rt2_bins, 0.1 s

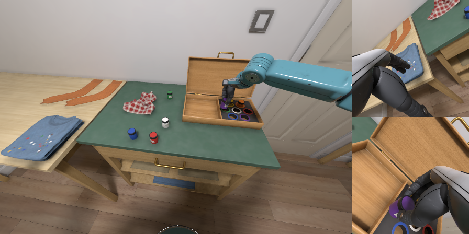R 628 -312 123, 1 0 -100, 98 -20 1, 29, tips 15 25 124, 21 68 126, 4 68 125. L 312 474 200, 0 0 -100, -100 0 0, 96, tips 15 12 123, 21 -106 124, 4 -106 125. Base. Head -7 45. Camera 190 -10 468, 70 -9 -70, -12 -99 0

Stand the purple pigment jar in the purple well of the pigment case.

0 121 111 128 128 128 126 218 128 128 128 128 128 128 128 128 128 128 128 128 128 128 128 0 128 128 128 128 128 128 128 128 128 128 128 128 128 128
